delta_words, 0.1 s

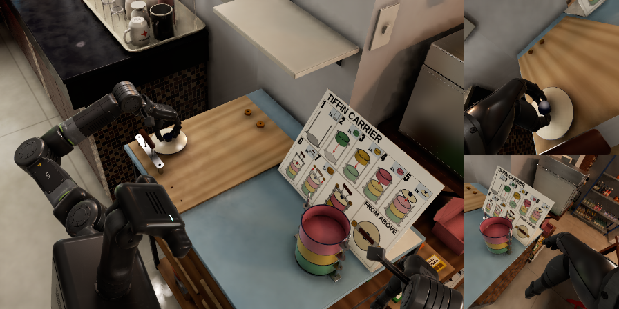R 319 832 435, -22 96 19, 66 0 75, 96, tips 15 -12 123, 21 106 124, 4 106 125, -13 107 122, -28 104 102. L -199 1048 1074, -1 100 0, -84 -1 -54, 27, tips 15 -24 124, 24 -67 125, 6 -65 126, -10 -40 66, -21 -39 60. Base. Camera 1088, 1 73 69, 100 -1 0

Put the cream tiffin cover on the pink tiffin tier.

R right 0 L right 0 close 7t500493499i500502500m500504499r500500498l500500498 B500500500
